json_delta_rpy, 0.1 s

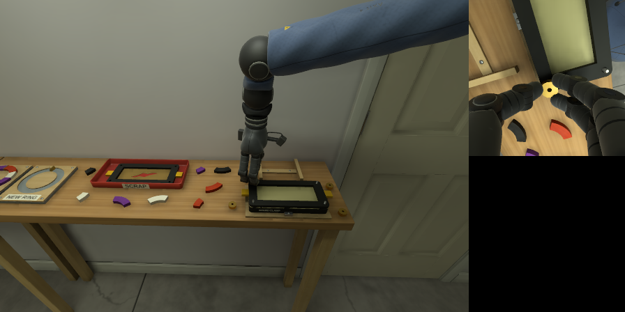R 695 -39 950, -1 0 -100, -94 34 1, 11, tips 0 -17 176, 15 16 178, -15 16 177. Base. Head 2 35. Camera 145 -1 1413, 82 3 -58, 3 -100 0

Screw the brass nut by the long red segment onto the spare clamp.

{"arm": {"position": {"x": -0.6, "y": -0.1, "z": -0.2}, "rotation": {"roll": 0.1, "pitch": 0.0, "yaw": -10.5}, "grip": 0.00}}
